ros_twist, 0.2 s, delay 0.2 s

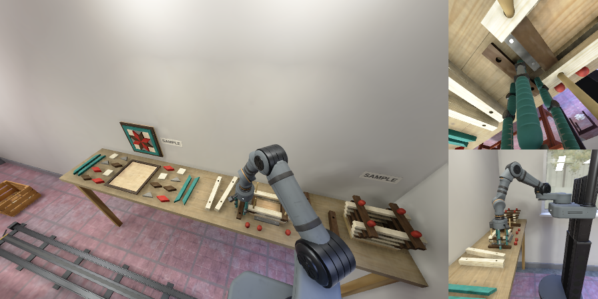R 512 216 19, 0 0 -100, -2 -100 0, 57. Base. Camera 22 192 868, 74 21 -64, 27 -96 0

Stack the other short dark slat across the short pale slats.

twist: {linear: {x: 0.000, y: 0.000, z: 0.001}, angular: {x: 0.00, y: -0.01, z: -0.01}}
gripper: {position: 0.005}
cmd_vel: {linear: {x: 0.000, y: 0.000}, angular: {z: 0.00}}
